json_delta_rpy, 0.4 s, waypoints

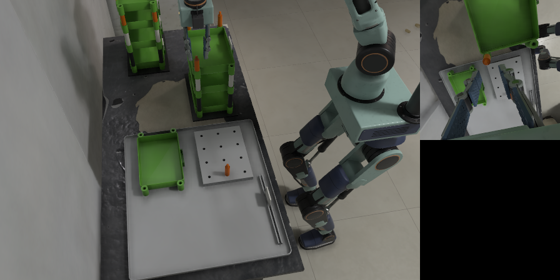R 547 -146 337, 0 -1 -100, -100 0 0, 38. Base. Camera 653 800 1128, -9 -60 -80, -99 16 -1

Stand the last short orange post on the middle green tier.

{"arm": {"position": {"x": -11.6, "y": 61.7, "z": -17.8}, "rotation": {"roll": 0.1, "pitch": 0.1, "yaw": 0.0}}}
